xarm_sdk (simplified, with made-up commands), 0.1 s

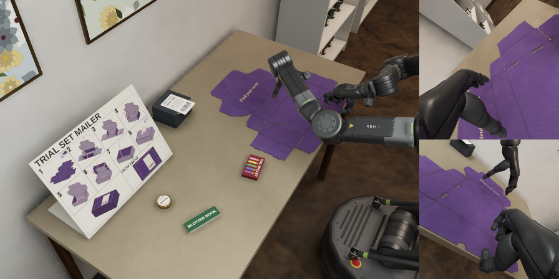R 399 -28 55, 19 0 -98, 98 0 19, 26, tips 16 18 109, 16 75 107, 6 43 74, -10 40 66, -21 39 59. L 631 6 85, 16 0 -99, -18 98 -3, 96, tips 15 12 123, 21 -106 124, 4 -106 125, -13 -107 122, -28 -104 102. Base. Camera 170 1196 1089, 38 -57 -73, -83 -55 0
right.set_servo_cartesian([399.0, -28.0, 54.7, 169.2, -0.2, 90.2])
right.set_gripper_position(228)
right.move_thumb(16.2, 18.2, 108.7)
right.move_index(16.4, 74.6, 107.1)
right.move_middle(6.1, 43.4, 73.9)
right.move_ring(-10.0, 40.1, 65.6)
right.move_little(-21.3, 39.4, 59.2)
left.set_servo_cartesian([631.5, 6.4, 85.1, -178.4, 8.8, -169.2])
left.set_gripper_position(850)
left.move_thumb(15.0, 12.0, 123.1)
left.move_index(21.1, -105.7, 124.2)
left.move_middle(4.0, -106.2, 125.3)
left.move_ring(-12.6, -106.9, 121.5)
left.move_little(-28.2, -104.4, 102.2)
base.move(0.0, 0.0, 0.0)

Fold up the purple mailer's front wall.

right.set_servo_cartesian([399.0, -28.6, 46.7, 169.2, -0.2, 90.2])
right.set_gripper_position(247)
right.move_thumb(15.8, 17.1, 106.8)
right.move_index(15.6, 76.8, 107.8)
right.move_middle(6.1, 43.4, 74.2)
right.move_ring(-9.7, 40.1, 66.2)
right.move_little(-21.2, 39.4, 59.8)
left.set_servo_cartesian([631.9, 7.1, 77.8, -178.4, 8.8, -169.2])
base.move(-0.1, 0.0, 0.0)
